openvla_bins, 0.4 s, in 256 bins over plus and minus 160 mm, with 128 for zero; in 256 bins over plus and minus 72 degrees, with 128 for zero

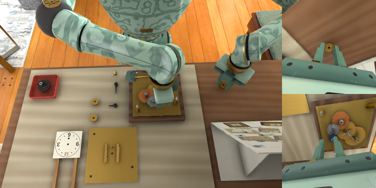R 59 17 652, 2 44 90, -13 -89 44, 26. L 309 -37 752, 3 45 89, 74 59 -32, 26. Base. Camera 706, -3 -44 -90

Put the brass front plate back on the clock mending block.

75 172 101 127 100 71 60 128 128 128 128 128 128 0 128 128 128
